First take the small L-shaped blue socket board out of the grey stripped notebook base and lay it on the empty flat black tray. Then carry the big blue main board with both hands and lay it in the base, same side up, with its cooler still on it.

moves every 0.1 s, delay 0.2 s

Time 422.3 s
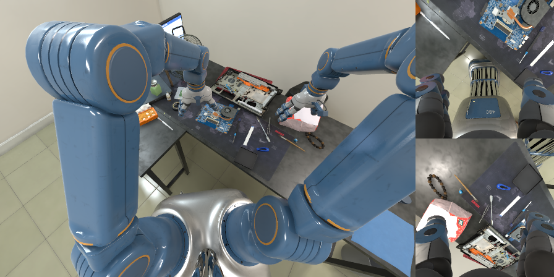C560 R592626349500600500401500488115t500428616i515570617m485570617e576529286 L493626356500600500599500512115t500572616i515429617m485429617e468534293

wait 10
R497500505501499500500t500505500i500494500m500494500 L499499500500498500500
R493501512502499500500t500511500i500488500m500488500 L499499501501496499500
R487502521504498500500t500511500i500489500m500489500 L498498503501494499500
R482502530506497500500t500510499i500490499m500490499 L496498504501491498500
R478503538508496500500t500510499i500490499m500490499 L495497505501488498500
R475503543509495500500t500511500i500489500m500489500 L494496506502487498500
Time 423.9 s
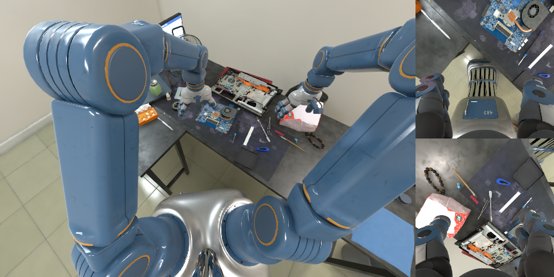C560 R588626356500600504401501486098t500439617i515559618m485559618e575531291 L492625357501600501598499519115t500572616i515429617m485429617e468533293

R475503545509495501500t500511499i500488498m500488498 L495496507502486497500
R474504545509495501500t500512496i500488495m500488495 L495496507502486497500
R474504545510495500500t500512494i500488493m500488493 L494496506502486498500
R474503545510495500500t500513493i500488494m500488494 L495496506502486498500
R474503544509495500500t500506498i500499500m500499500 L495497506502486497500
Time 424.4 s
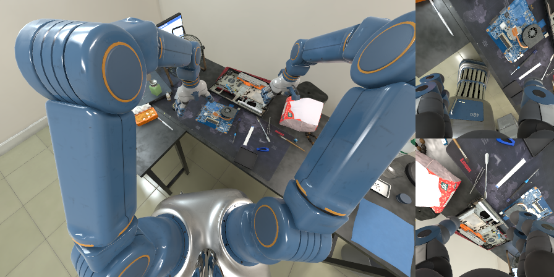C560 R574629381498598520403503477066t500455614i515542615m485542615e570539303 L489623360505600505590493543115t500572616i515429617m485429617e467533292

R474504545509495500500t500507498i500495499m500495499 L495497506502487497500
R474504545510496500500t500500498i500499498m500499498 L494496506502487498500
R474503545510496501500t500502498i500497498m500497498 L495496506502486498500
R474503545510495501500t500502498i500497498m500497498 L495496506502486497500
R475504545510495500500t500505498i500496499m500496499 L495497506502486497500
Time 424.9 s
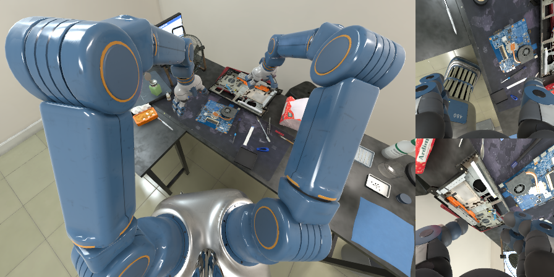C560 R560631406496593537405508469048t500464609i515535610m485535610e564551316 L486622364508599511575487565115t500572616i515429617m485429617e466532291

R474504545509495500500t500515492i500488495m500488495 L495497506501486498500
R475503544509495500500t500503499i500497499m500497499 L495496505501487498500
R478503540509496500500t500497502i500501501m500501501 L496497505502488498500
R481502534508497500500 L495497504502490498500
R486501525506497500500 L497498503501493498500
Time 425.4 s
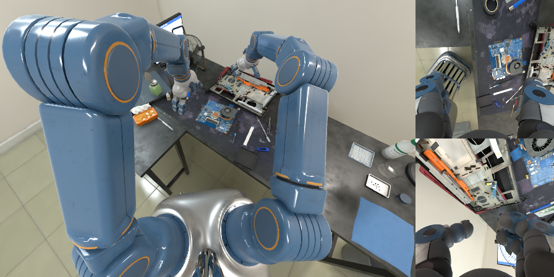C560 R546633431491585551408513462033t500473605i515528608m485528608e554571329 L483620367510598516554481582115t500572616i515429617m485429617e467531290

R492501515 L499498502501495499500
R497500506502499501500t500499500i500501500m500501500
L500499499
R501499500
hold
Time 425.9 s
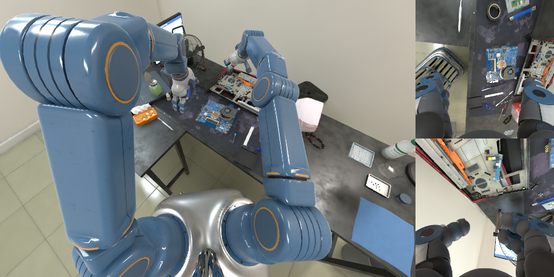C560 R541634440488581557410515460042t500467608i515531609m485531609e549583332 L482619369510598519545479587115t500572616i515429617m485429617e467531290

hold
R500500499
R500503499e498502500 L500503499e499504501
R500508499e498509500 L500509499e499510501
R499515500e499516500 L500516500e499516500
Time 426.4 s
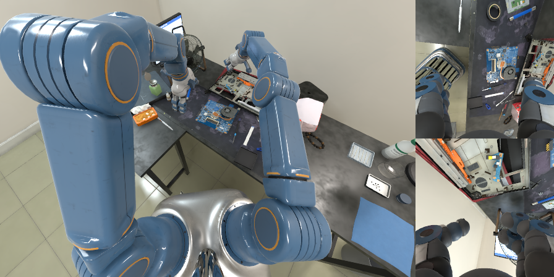C560 R541634441488581557410515460042t500467608i515531609m485531609e549583332 L482619369510598519545479587115t500572616i515429617m485429617e467532290

R501520500e500520500 L500520500e500520501
R501525500e500523500 L500525500e501522502
R500524499e501522500 L500524499e501522502
R500523499e501521500 L500522499e500521501
R500520499e500521500 L500520499e500521501
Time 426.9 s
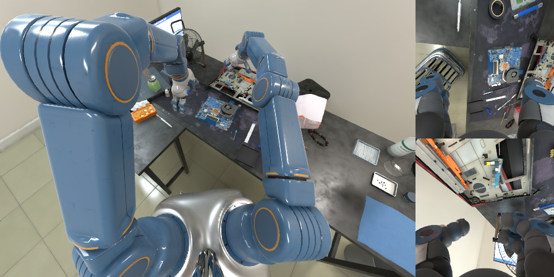C560 R541635441488581557410515460042t500467608i515531609m485531609e549585333 L482621369510598519545479587115t500572616i515429617m485429617e467533291

R500520499e499521500 L500520500e500521500
R500519500e499521500 L500520500e500521500
R500520500e500521500 L500521499e500521501
R500520499e500521500 L500520499e500520500
R500520499e500521500 L500519500e500521500
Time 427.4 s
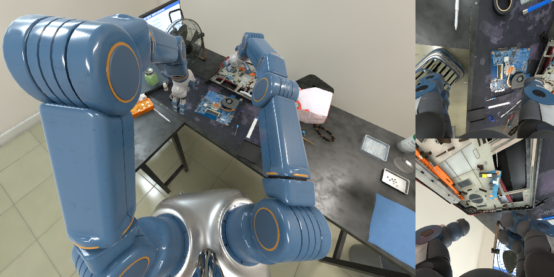C560 R541635441488581557410515460042t500467608i515531609m485531609e549585333 L482621369510598519545479587115t500572616i515429617m485429617e467533291

R500520500e500521500 L500520500e500521500
R500520500e500521500 L500520499e500520500
R500518499e500520500 L500519499e500520500
R500514499e500519500 L500514500e499520498
R500508500e500513500 L500508500e499513498
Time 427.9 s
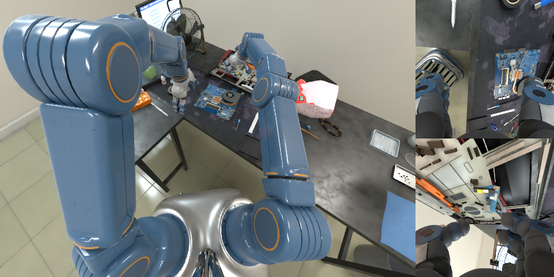C560 R541635441488581557410515460042t500467608i515531609m485531609e549585333 L482621369510598519545479587115t500572616i515429617m485429617e467533290

hold
hold
R500500499
hold
hold
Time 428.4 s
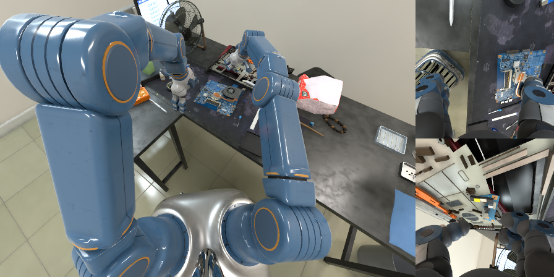C560 R541633441488581557410515460042t500467608i515531609m485531609e549583333 L482619369510598519545479587115t500572616i515429617m485429617e467531290

R500501500
R500503500501497501500
R500505499501495502500
R500505499501494503500
R499505500502494503500
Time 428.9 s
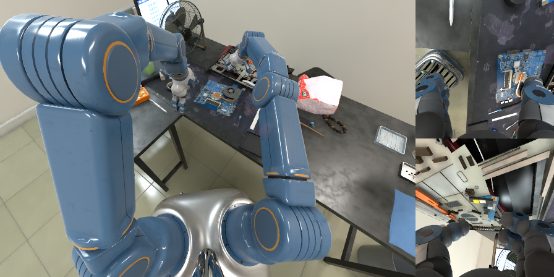C560 R541635441486581557411515457042t500467608i515531609m485531609e551583332 L482619369510598519545479587115t500572616i515429617m485429617e467531290

R500506500502494502500
R500506499501494502500
R500505499501494503500
R500505500502495502500
R501504500
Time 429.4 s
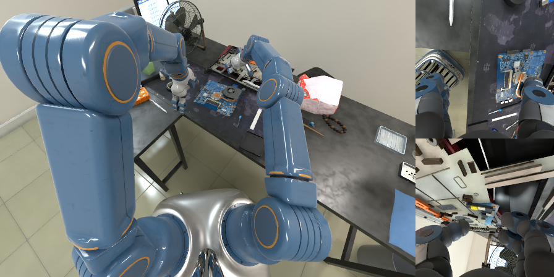C560 R540638440476578557416512448042t500467608i515531609m485531609e554587333 L482619369510598519545479587115t500572616i515429617m485429617e466531290

R499504500
R499504500
R500505499
R501504499
R500504500
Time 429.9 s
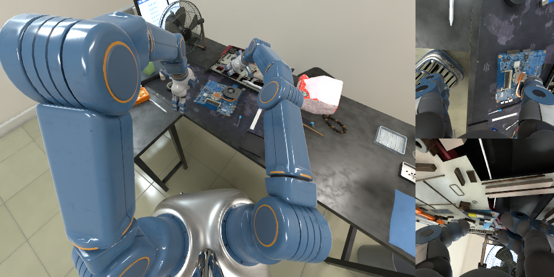C560 R540641441473577557417512445042t500467608i515531609m485531609e555588333 L482619369510598519545479587115t500572616i515429617m485429617e467531290

R500506500
R500500500
hold
Ri502501501
Ri502501501
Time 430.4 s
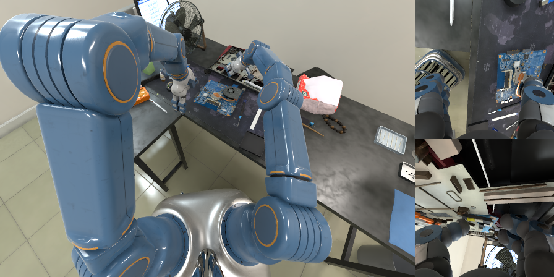C560 R540641441473577557417511445042t500467608i514531609m485531609e555589333 L482619369510598519545479587115t500572616i515429617m485429617e466531290

hold
Ri502502501
Rt500501500i502500501m500499500
R500500499500500502500t500505500i501496501m500495500
R500500499499500505500
R501501500499500506500t500505500i501495500m500495500
R501501500500500506500t500505500i500494500m500495500
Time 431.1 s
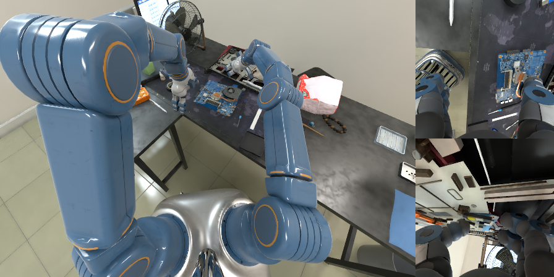C560 R540641440471577557417509445038t500469608i515529610m485529609e555590333 L482619369510598519545479587115t500572616i515429617m485429617e467531290

R500500500500500504500t500505500i500494500m500495500
Rt500505500i500495500m500495500
Rm500495500
Rt500499500i500500499m500495500
Rt500499499m500495500
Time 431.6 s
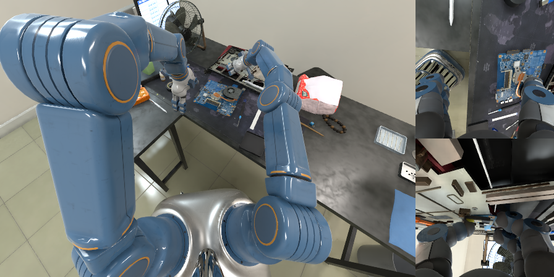C560 R541641441466575557416503445026t500475608i515524610m485523610e556593333 L482619369510598519545479587115t500572616i515429617m485429617e467531290

Rm500495499
Rm500494500
Rm500495500
Rm500494501
Rm500493502
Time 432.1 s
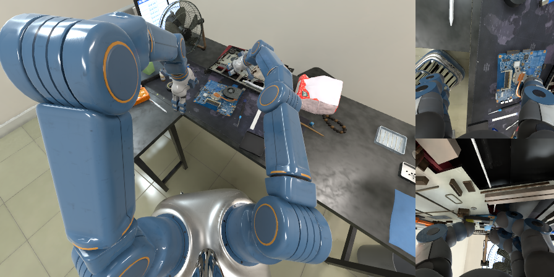C560 R541641441466575557416503445024t500474607i516524609m485516610e556593333 L482619369510598519545479587115t500572616i515429617m485429617e467531290

Rm500493501
Rm500494500
Rt500501500m500499499
Rt500502499i500498499m500500498
Rt500503499i500497499m500500498
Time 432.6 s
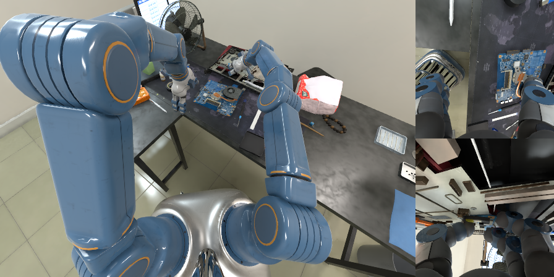C560 R541641441466575557416503445020t500474607i516524609m485508611e556593333 L482619369510598519545479587115t500572616i515429617m485429617e467531290

hold
hold
hold
R500499500
Ri499498499
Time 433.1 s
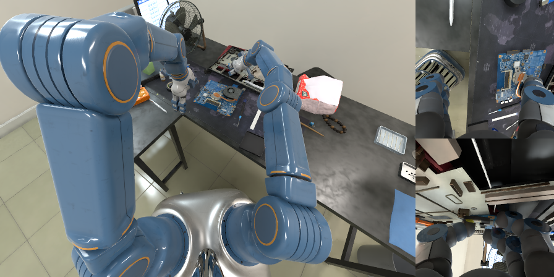C560 R541641441466575557416503445019t500475607i516523609m485508609e556593333 L482619369510598519545479587115t500572616i515429617m485429617e467531290

Rt500502499m500500501
Rt500501500i499499500
Rm500501501
hold
Rm500500501
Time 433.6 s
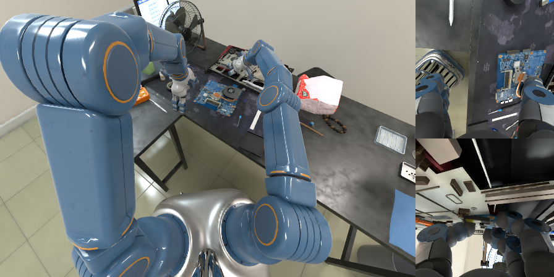C560 R541641441466575556416503445019t500475608i516523609m485508610e555593333 L482619369510598519545479587115t500572616i515429617m485429617e467531290

hold
hold
R500498499
R500497499
R500495500
R500494500t500502499
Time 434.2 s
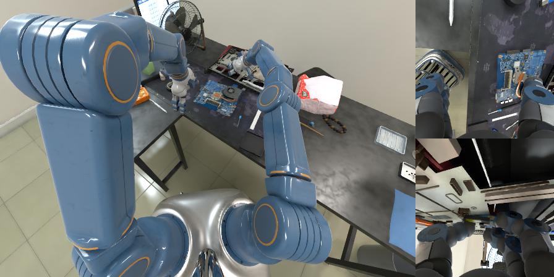C560 R541641440466575557416503445019t500475608i515524609m485508611e556592333 L482619369510598519545479587115t500572616i515429617m485429617e467531290

R500493499
R500491498
R500491498
R501491498
R500493498
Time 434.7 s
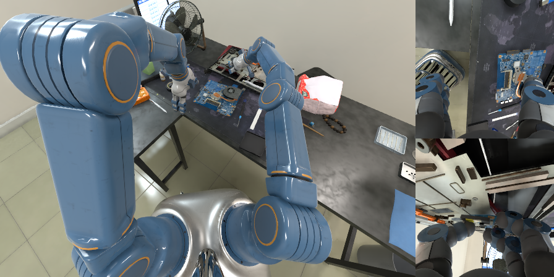C560 R541637440466575557416503445019t500475608i515524609m485508611e557589332 L482619369510598519545479587115t500572616i515429617m485429617e467531290

R500495498
R500497499
hold
hold
hold
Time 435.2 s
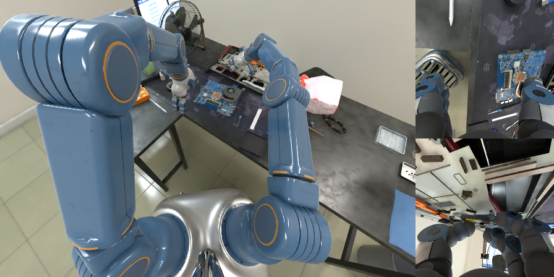C560 R541635440466575557416503445019t500475608i515524609m485508611e558586332 L482619369510598519545479587115t500572616i515429617m485429617e467531290

hold
Re505504500
hold
R501499499
R500496496
R501493493500502501500e515483494
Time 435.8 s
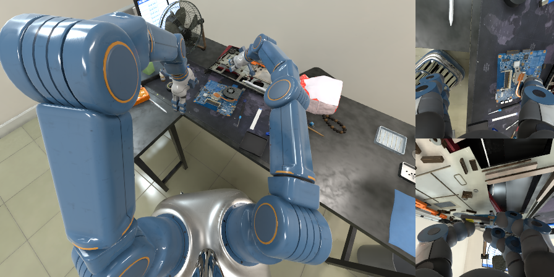C560 R541635439466575556416503445019t500475608i515524609m485508611e559587332 L482619369510598519545479587115t500572616i515429617m485429617e466531290

R502489486500506501500e524469488
R501487478500509501500e523455482
R501487469499514502500
R502491463499519503500
R502495461499522503500
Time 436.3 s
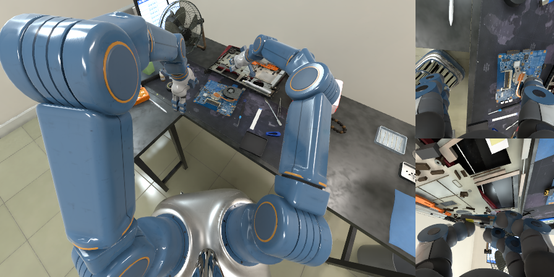C560 R541629430473575561409501458019t500475608i515524609m485508611e569567324 L482619369510598519545479587115t500572616i515429617m485429617e466531290

R502499460498524503500i500498500m500499500
R502501460498525503500t500503498
R502501461498526504500m500498499
R503500461498526504500i500497499
R503499460498527503500
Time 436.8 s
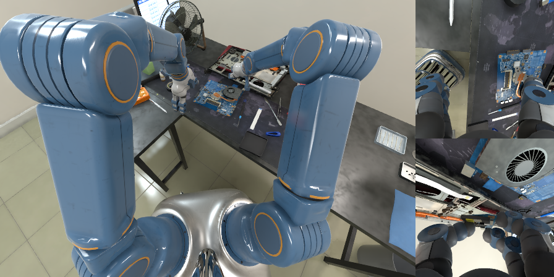C560 R543628408497575567400494502018t500475608i516524610m485507611e548540311 L482619369510598519545479587115t500572616i515429617m485429617e467531290

R502500455497531503500t500504498m500499499
R502499449497534504500
R503499446498536504500i499496499e439499468
R503499446498537504500
R503499447498537503500
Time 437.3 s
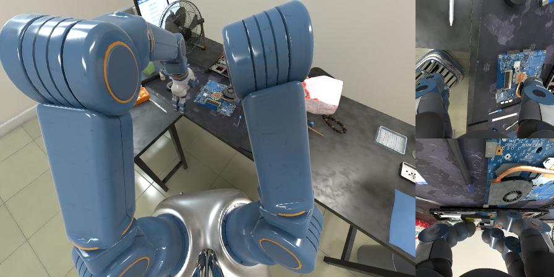C560 R544627383528578556420486558017t500476607i516523610m485506610e514534296 L482619369510598519545479587115t500572616i515429617m485429617e467531290

R503500447497536503500
R503501446497536504500
R503502447497535504500
R502504450497532504500e487502485
R502508454498528503500e494500490
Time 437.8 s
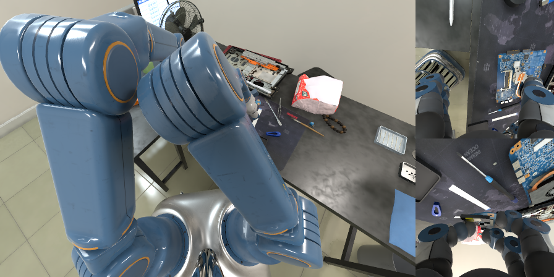C560 R547627354550583526476484596016t500476607i516523610m485506610e496536282 L482619369510598519545479587115t500572616i515429617m485429617e467531290

R502514460498523502500e499499496
R501518467498517502500
R502518474498512502500t500503499
R501516479499508501500t500502500i498497499m500501501e499502504
R500512486499505501500i498498499
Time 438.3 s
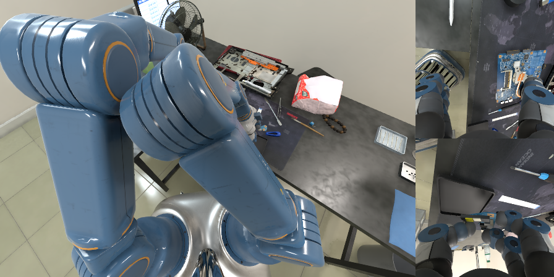C560 R548634333551586504515486598016t500476607i516523610m485506610e494536279 L482619369510598519545479587115t500572616i515429617m485429617e467531290

R500507492499503501500
R501503496i499498499
hold
hold
hold
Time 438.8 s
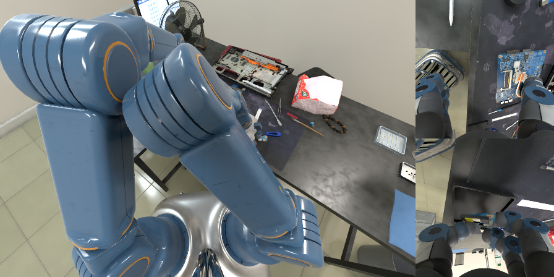C560 R548638329551586501521487597017t500476608i515523610m485507610e494536281 L482619369510598519545479587115t500572616i515429617m485429617e467531290

R500501500500501501500
R499503499501501503500
R499504498501501504500
R500504498501501505500
R500505498501501505500
R500505498502502505500
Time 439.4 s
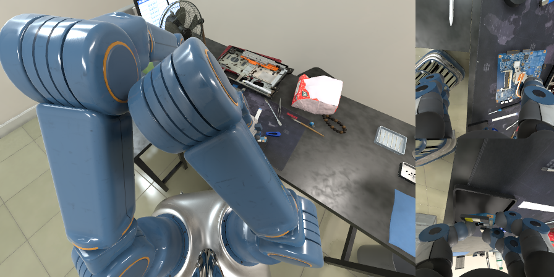C560 R548640329547588501523487597017t500476608i515523610m485507610e498534282 L482619369510598519545479587115t500572616i515429617m485429617e467531290

R500504499
R500504500500500501500
R500504500
R500504499
R500503499
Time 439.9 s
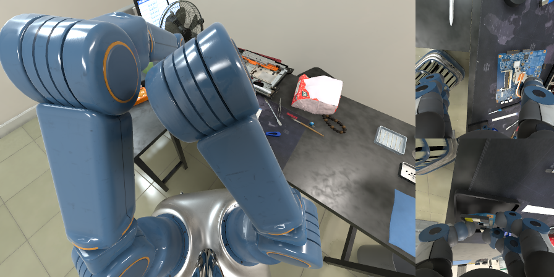C560 R548642328542591501525487596017t500476608i515523610m485507610e501534284 L482619369510598519545479587115t500572616i515429617m485429617e467531290

R500503500
R500504500
R500499500
hold
R500500500
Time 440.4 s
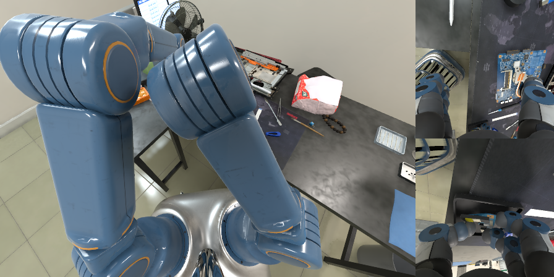C560 R548644328542591501525487596016t500476608i515523610m485507610e501534285 L482619369510598519545479587115t500572616i515429617m485429617e467531290

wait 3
Ri500498499
Rt500501499i500499499
Rt500499500i500501500
Rm500501501
Rt500498500i500502500m500502500
Rt500497500i500503500m500504499
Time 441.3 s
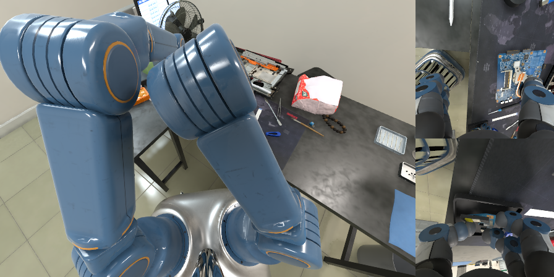C560 R548644328542591501525487596017t500475608i515523610m485507610e501534285 L482619369510598519545479587115t500572616i515429617m485429617e467531290

Rt500494500i500505500m500507498
Rt500489500i500508500m500518501
Rt500489500i500506500m500519501
R500500500t500490500i500502500m500516500
Rt500492500
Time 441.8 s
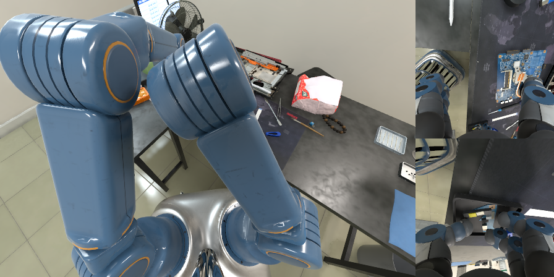C560 R548644328542591501525487596032t500469608i515529610m485517610e501534285 L482619369510598519545479587115t500572616i515429617m485429617e467531290

hold
hold
Rt500498501
Rt500500501
hold
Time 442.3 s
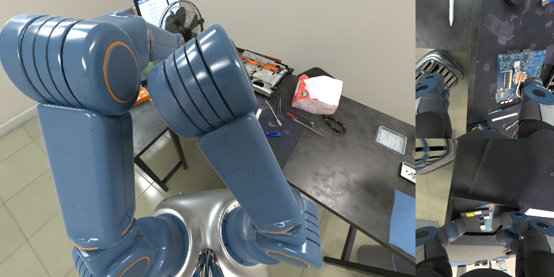C560 R548644328542591501525487596045t500462607i515530610m485529609e501534285 L482619369510598519545479587115t500572616i515429617m485429617e467531290

Rt500501501
Rt500501501
R500499500t500502501 L503501502
R500496500 L506502504
R501490502500499500500t500502500 L511504507
R501483505500497501500t500503500 L516505511
R502480512499493502500t500505500 L522507515
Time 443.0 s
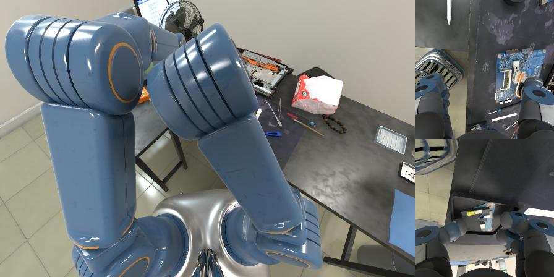C560 R548642328541591501525487596043t500464608i515530610m485529609e501533283 L484620370510598519545479587115t500572616i515429617m485429617e468533292

R504478520498489502500 L525509517
R505481531498484503500 L526510518
R506486539497479504500 L526510519
R507492545496476504500 L526510519
R508497548496474505500 L526510518
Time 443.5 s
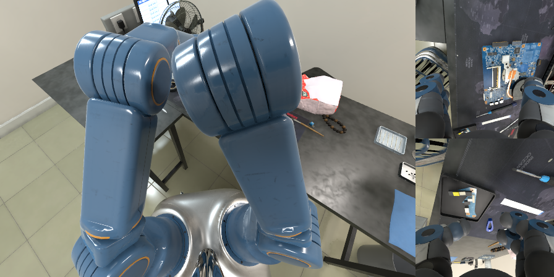C560 R549632340536593507504491599038t500469608i515530610m485529609e514527285 L497625379510598519545479587115t500572616i515429617m485429617e478543300

R507500549496472506500 L524510517
R508501550495472506500 L522510515
R508501550495472506500 L519511513
R507501549496472506500 L515512511
R506501545497474505500 L511512508
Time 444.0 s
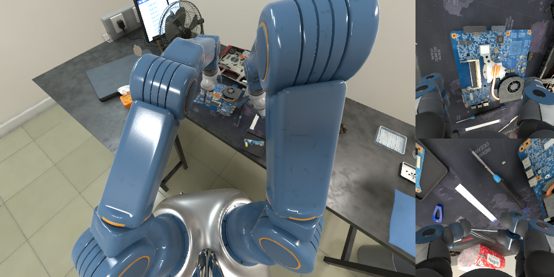C560 R554631367521597513455498589038t500469608i515530610m485529609e536531301 L510630388510598518545479587115t500572616i515429617m485429617e485557307

R506502539497478505500 L508510506
R504501528498484504500 L506507503
R503500517499489502500 L504504502
R501499508500494501500 L502502500
R500500503
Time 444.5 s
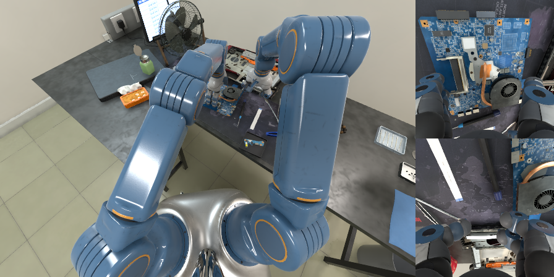C560 R557632387507599513424497564038t500469608i515530610m485529609e547542313 L515636392510598519545479587115t500572616i515429617m485429617e487564310

hold
L500499500
hold
hold
L500502500
L499504500
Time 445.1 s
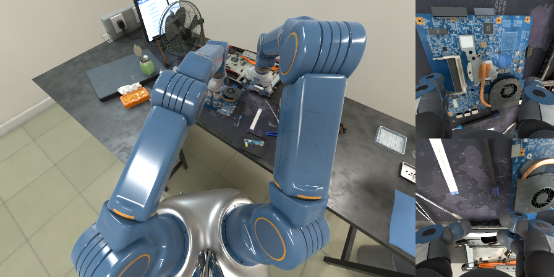C560 R558632389506599513421497562038t500469608i515530610m485529609e548543313 L516636392510598519545479587115t500572616i515429617m485429617e488565310

L498505500500501500500
L498505500
L499505500
L500504500
L500503501
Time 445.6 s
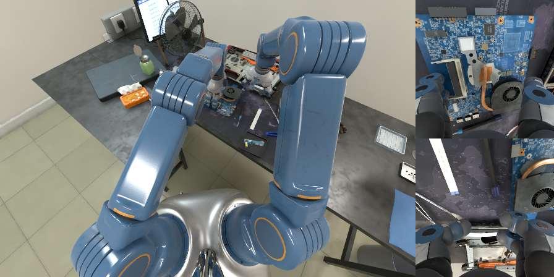C560 R558632389506599513422497562038t500469608i515530610m485529609e548543313 L515639392510598519546479586115t500572616i515429617m485429617e487566311

L500503501
L500504500
L499504498
L497505495
L496506493
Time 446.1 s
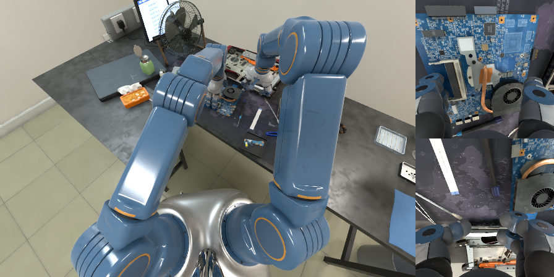C560 R558632389506599513422497562038t500469608i515530610m485529609e548543313 L515640392510598518546480586115t500572616i515429617m485429617e487566311

L495506491
L495506489
L494507488
L493508488
L495505491m500499499
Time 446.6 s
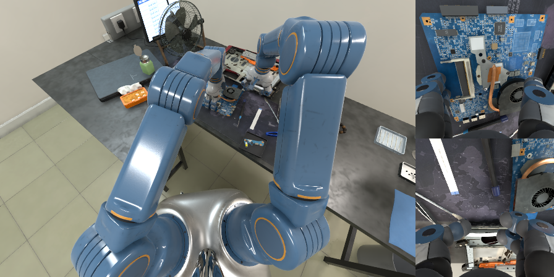C560 R558632389506599513422497562038t500469608i515530610m485529609e548543314 L513641388509598517546480586115t500572616i515430618m485430618e487561309

L495506490i500499499
L496507492m500498499
L497507495i500498499m500497499
L498507497
hold
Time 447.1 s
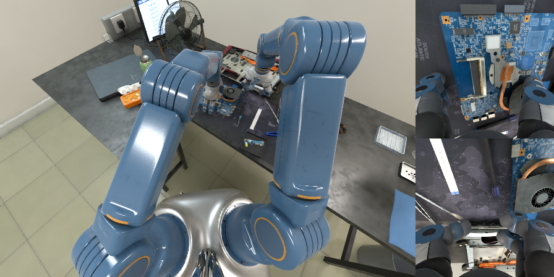C560 R558632389506599513422497562038t500469608i515530610m485529609e547543313 L511641384509598517546480586115t500572616i515431617m485430617e486556307

hold
L499504499i500498500
L499500500502500499500
L502494503503501498500e504496495
L506489507505501497500
L511487513506501497500i500501500m500500501
